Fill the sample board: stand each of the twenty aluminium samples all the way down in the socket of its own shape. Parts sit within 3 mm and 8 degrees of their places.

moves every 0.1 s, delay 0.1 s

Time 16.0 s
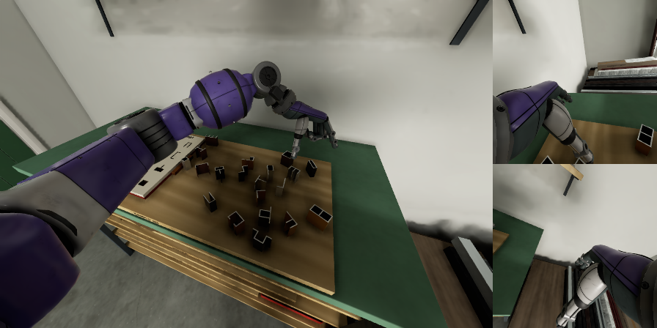C540 R605505249500600500567500574096t515488623i521606624m504606625r487607622e612509183 L548562342519592467403514482072t515512623i515395624m506456575r490459566e452537323 E527540

L512497504512503506500e513471501
L509497506511502506500e512473500
L506496508510501505500e510474499
L504495507509501505500e508477498
L502495509509500505500e508480498
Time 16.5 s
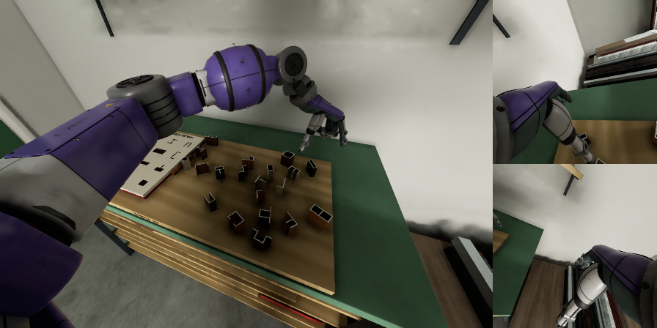C540 R605505249500600500567500574096t515488623i521606624m504606625r487607622e612509183 L552561346508599485401506488072t515512623i515395624m506456575r490459566e458523323 E527540

L501497508508500504500e505483498
L500495508507500503500e504483497
L499496507506500503500e502486497
L499497506505500502500e502490498
L500497505503500502500e502494498
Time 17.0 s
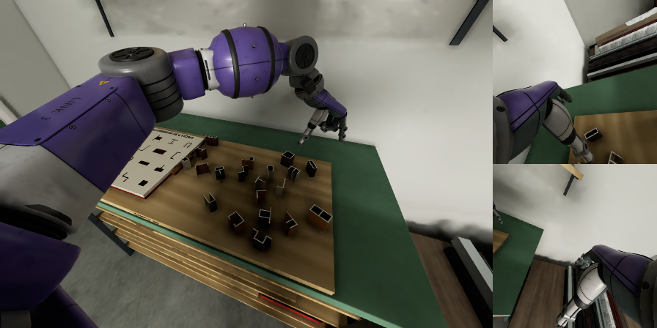C540 R605505249500600500567500574096t515488623i521606624m504606625r487607622e612509183 L552559350501600498401501489072t515512623i515395624m506456575r490459566e460515322 E527540

Le503496499
L500499501
L500500500501500500500
hold
hold
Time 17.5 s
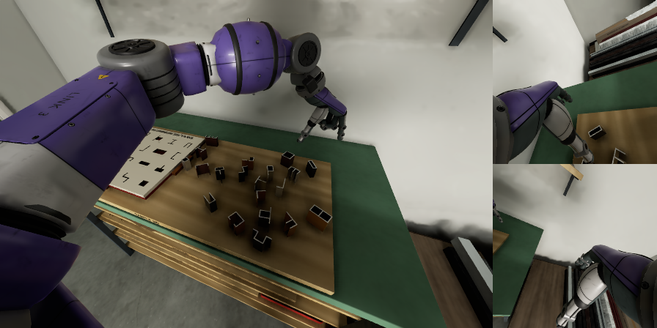C540 R605505249500600500567500574096t515488623i521606624m504606625r487607622e612509183 L552559351500600500401500489072t515512623i515395624m506456575r490459566e460515322 E527540

hold
L500505500t500497501i500509502
L499512500t500491502i500514502
L499523500t500489501i500516501
L500530500t500488500i500512500
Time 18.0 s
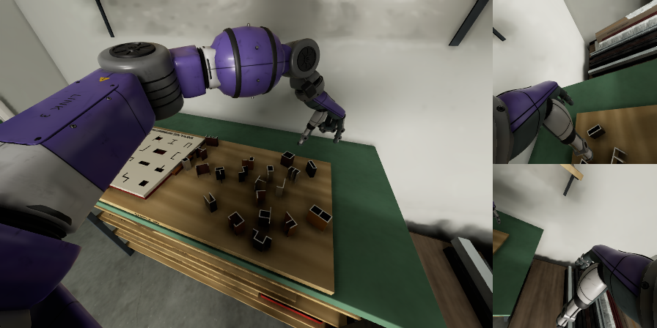C540 R605505249500600500567500574096t515488623i521606624m504606625r487607622e612509183 L552563351500600500401500489057t515504625i515409626m506456575r490459566e460517322 E527540

L500533500t500490500i500511500
L500531500t500489500i500512500
L500523500t500488500i500511500e500508501
L500515500500499499500t500490500i500512500
L500507500t500490500i500506500
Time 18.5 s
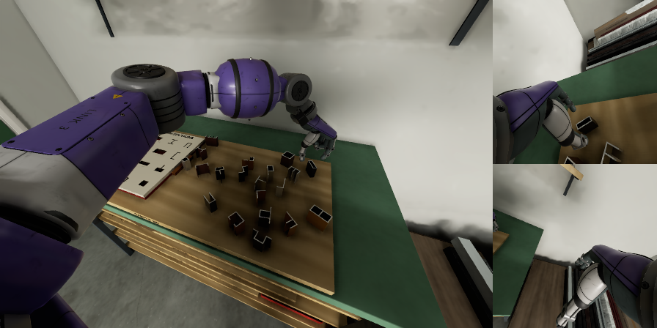C540 R605505249500600500567500574096t515488623i521606624m504606625r487607622e612509183 L552576351500600500401500488030t515487625i515427626m506456575r490459566e459523323 E527540

Lt500491500i500506500
L500500500t500490500i500503500
Lt500499499i500506499m500500499
Lt500499500i500501500
L500500498499501501500t500499500i500501500
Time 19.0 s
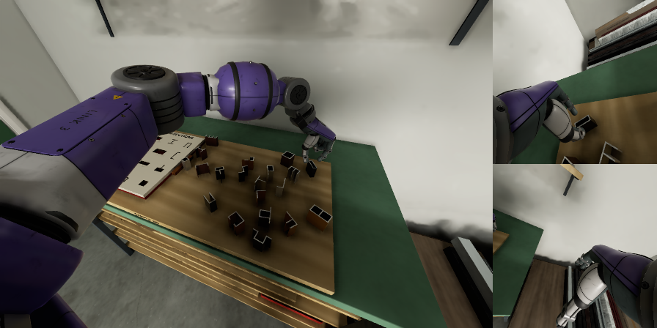C540 R605505249500600500567500574096t515488623i521606624m504606625r487607622e612509183 L552577351501600500401501488018t515478624i515434625m506456574r490459566e459523323 E527540

L500501496t500493499i500504499m500500498r500500498
L500503496t500497500i500499500m500500501r500501500
L500507498m500500501
L500511499r500500501
L500513500
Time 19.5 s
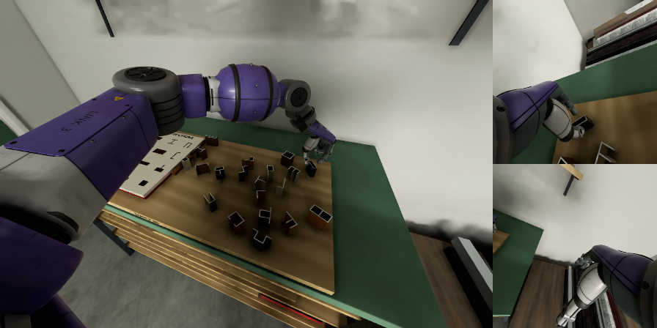C540 R605505249500600500567500574096t515488623i521606624m504606625r487607622e612509183 L552580350500600499401500489015t515474624i515433625m506456574r490460566e459524323 E527540

L500512500
L499509500t500497500i500503500
L500505500t500494500i500505500
L500502500i500505500
Lt500495500i500505500
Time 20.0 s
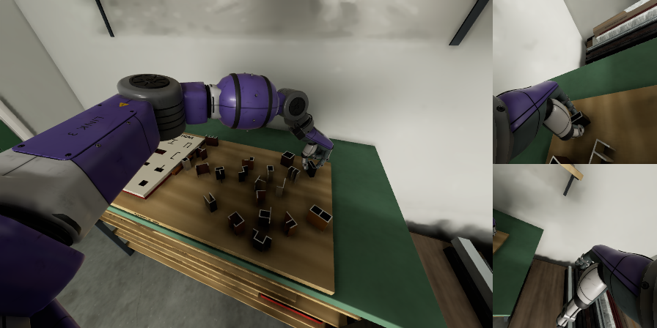C540 R605505249500600500567500574096t515488623i521606624m504606625r487607622e612509183 L552584350500600499401500489008t515470625i515437626m506456574r490460566e459526323 E527540

Lt500495500i500505500
Lt500496500i501506500
Lt500495500i501506500
Lt500497499i501504499
L500496501t501494498i501506498m500500497r500500497
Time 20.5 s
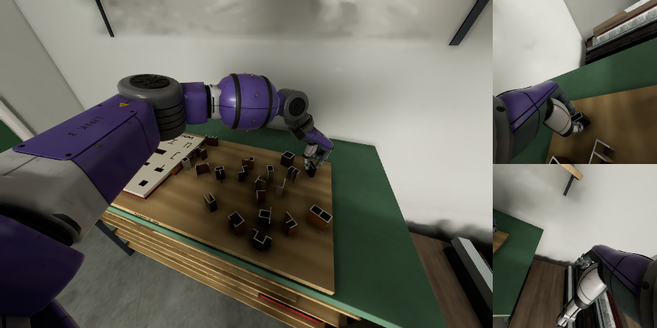C540 R605505249500600500567500574096t515488623i521606624m504606625r487607622e612509183 L552584350500600499401500489003t515466625i516442626m506456574r490460566e459526323 E527540

L500491501
L500481500t501491498i501508498m500500497r500500497
L500475499m500500497r500500497
L500474500e501484499
L500477500m500500497r500499498
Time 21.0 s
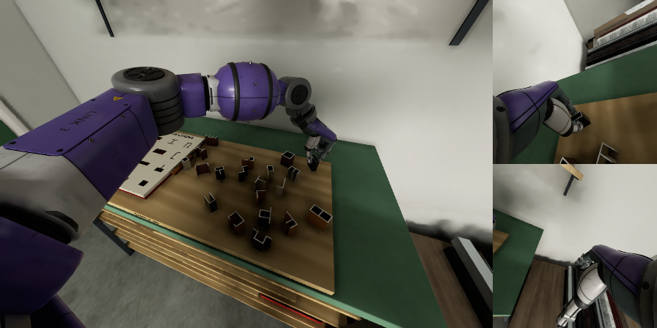C540 R605505249500600500567500574096t515488623i521606624m504606625r487607622e612509183 L552574350500600499401500489002t516465625i516442626m507456569r490460561e459522323 E527540

L500486500
Lm500500498r499499498
hold
L500500500
L499499500
L495494500500499500500
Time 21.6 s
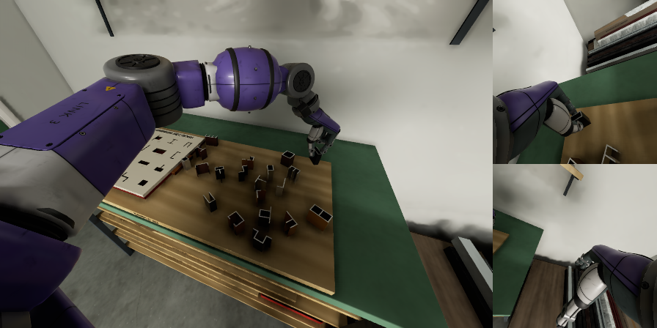C540 R605505249500600500567500574096t515488623i521606624m504606625r487607622e612509183 L552570350500600499401500489002t516465625i516442626m507456567r489458559e459519323 E527540

L487490501500497500500
L469489502500493500500
L450492503500489500500
L437495504500486499500e437490491
L431498504500484499500
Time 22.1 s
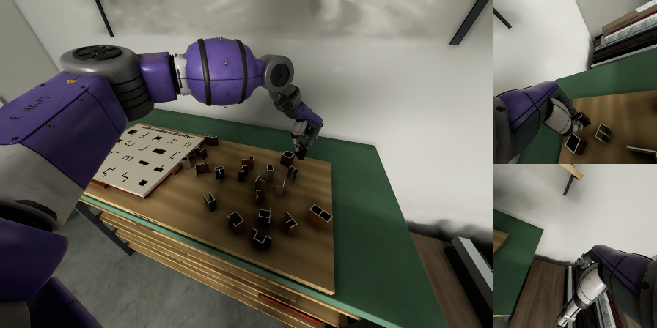C540 R605505249500600500567500574096t515488623i521606624m504606625r487607622e612509183 L533566351500600500403500475002t516465625i516442626m507456567r489458559e440516321 E527540

L428499504500483500500
L429500503499483500500
L427500504499483500500
L429500504500484500500e446510468
L428501504500483501500e449511464
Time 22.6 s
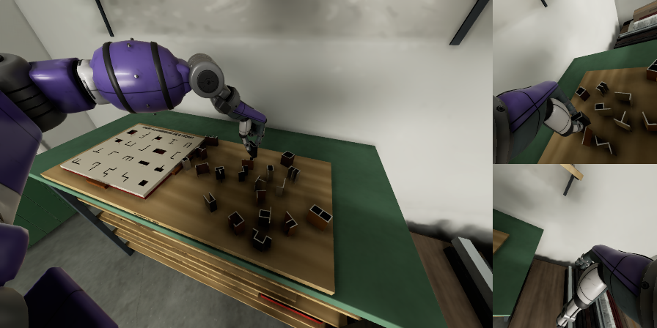C540 R605505249500600500567500574096t515488623i521606624m504606625r487607622e612509183 L496566353502600500415502447002t516465625i516442626m507456567r489458559e408519308 E527540

L429500504500483500500
L427500504500483500500
L428500504500484501500
L428500504500484501500
L428500504500484500500
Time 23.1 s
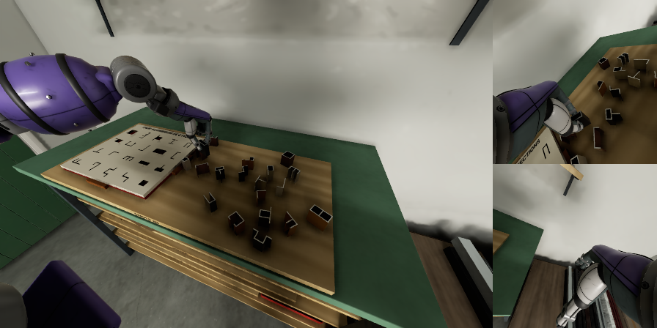C540 R605505249500600500567500574096t515488623i521606624m504606625r487607622e612509183 L459566355502600501435502424002t516465625i516442626m507456567r489458559e387529287 E527540

L429500504500483500500e481521462
L427500504500483501500
L430501504500484501500
L433505504500484501500
L446513503501487500500
